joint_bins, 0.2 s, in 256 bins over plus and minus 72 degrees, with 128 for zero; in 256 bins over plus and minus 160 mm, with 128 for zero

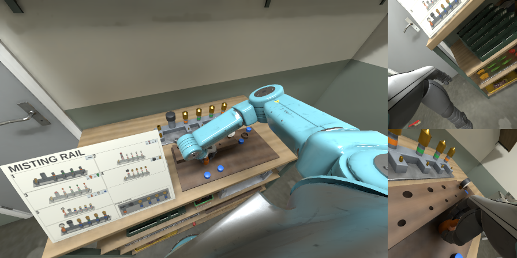R joints 81 38 -112 114 57 -104 167, 376 -257 891, 0 0 -100, 13 -99 0, 26, tips 15 24 124, 24 65 125, 7 65 125. L joints -59 35 12 113 21 -15 15, 150 400 754, 0 0 -100, -100 0 0, 96, tips 15 12 123, 21 -106 124, 4 -106 125. Torso joints 375. Base. Head -30 46. Camera 117 -40 1433, 61 -35 -71, -50 -87 0

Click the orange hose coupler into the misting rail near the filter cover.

134 131 130 136 129 125 121 59 128 131 128 128 128 128 128 128 128 128 128 128 128 128 128 128 255 128 128 128 128 128 128 128 128 128 128 128 128 128 128 128
